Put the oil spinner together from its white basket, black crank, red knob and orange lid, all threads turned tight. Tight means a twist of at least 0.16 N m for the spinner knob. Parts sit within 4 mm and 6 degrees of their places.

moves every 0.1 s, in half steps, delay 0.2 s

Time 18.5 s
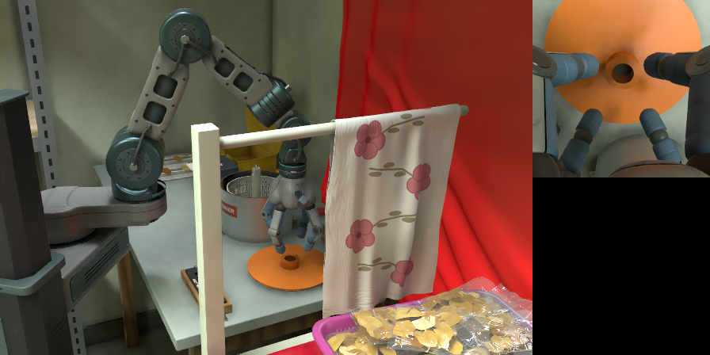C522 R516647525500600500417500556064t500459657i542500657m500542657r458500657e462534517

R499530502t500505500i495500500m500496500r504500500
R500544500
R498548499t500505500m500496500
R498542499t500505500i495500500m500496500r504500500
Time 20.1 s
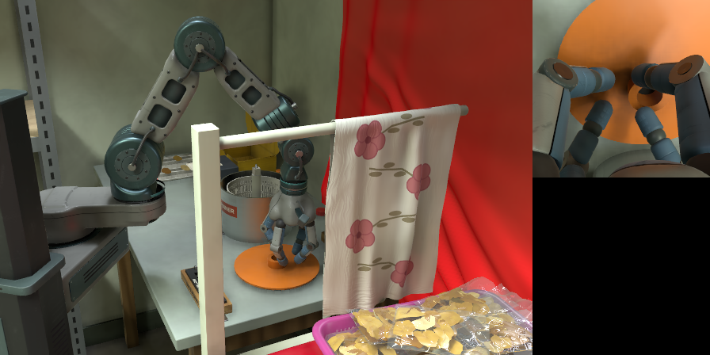C522 R516657525498600502417497556035t500480657i526500658m500534653r475500658e470538517

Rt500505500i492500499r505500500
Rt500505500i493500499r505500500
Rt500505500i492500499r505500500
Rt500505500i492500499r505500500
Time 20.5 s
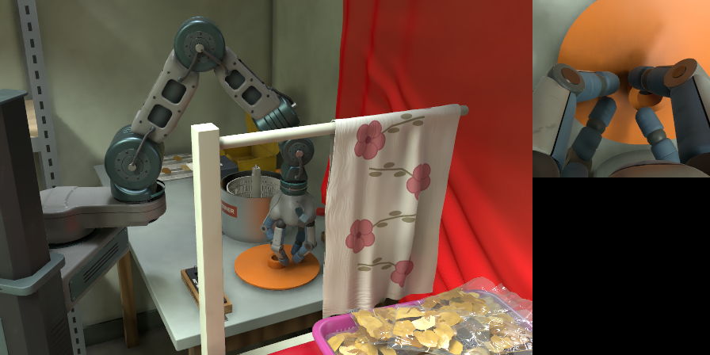C522 R516657525498600502417497556030t500486658i522500659m500535653r481500658e470538517

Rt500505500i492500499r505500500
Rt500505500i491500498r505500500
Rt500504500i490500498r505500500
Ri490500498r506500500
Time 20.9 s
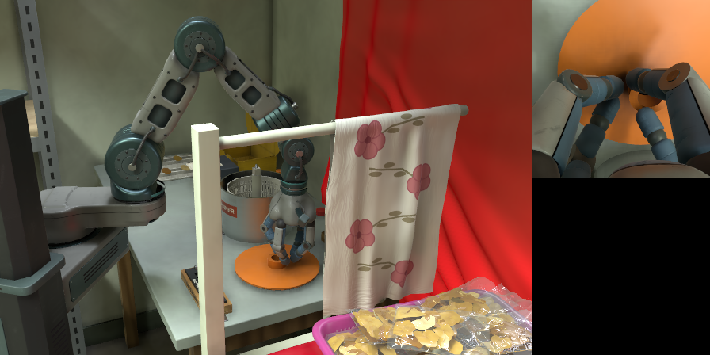C522 R516657525498600502417498556025t500491658i519500660m500535653r486500658e470538517

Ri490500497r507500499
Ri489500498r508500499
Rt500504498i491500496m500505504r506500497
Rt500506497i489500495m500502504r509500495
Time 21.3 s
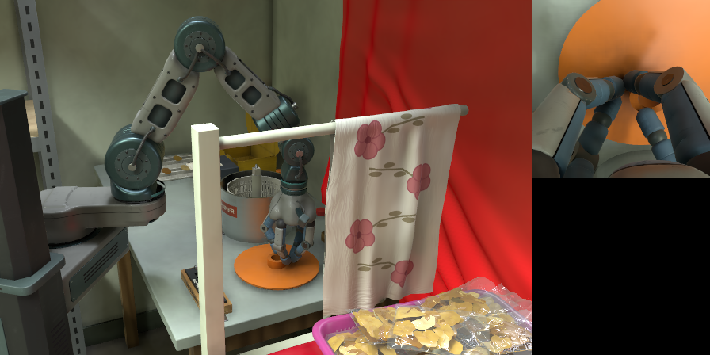C522 R516657525498600502417498556025t500492659i516500660m500536653r487500660e470538517

Rr508500495
R499512502t500505497
R499496502i490500495
R499484502t500498499i496500497m500502503r502500497
R499476502t500482501i512500499m500504502r486500499
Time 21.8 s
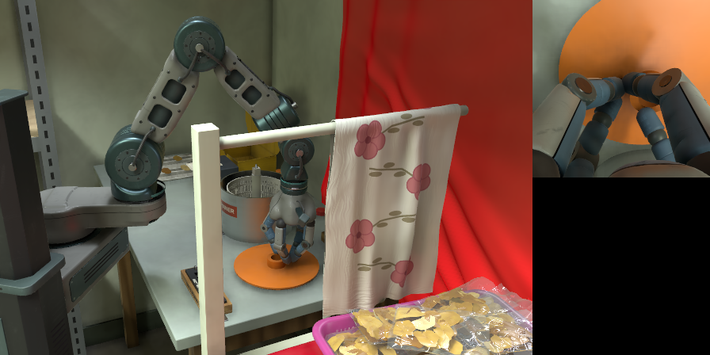C522 R516656525498600501417498556025t500493658i513500659m500536655r488500659e469537517

R492478501t500470500i526500499m500504501r473500499
R484486501t500470500i527500499r471500499
R478492503t500479498
R475494504t500491499i510500499r490500499
